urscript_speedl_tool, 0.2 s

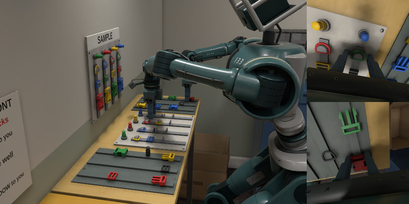R 169 485 1495, 0 100 0, 22 0 98, 33. L -9 487 1272, 1 100 1, 21 -1 98, 47. Base. Camera 503, 0 32 95, 100 1 0

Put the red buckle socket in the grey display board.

speedl(in_tool([0.000, 0.000, -0.069, 0.00, 0.00, 0.00]), a=5) # right
rq_move(204) # right
speedl(in_tool([-0.001, 0.000, -0.072, 0.00, 0.00, 0.00]), a=5) # left
rq_move(145) # left
set_base([0.000, 0.000, 0.00])
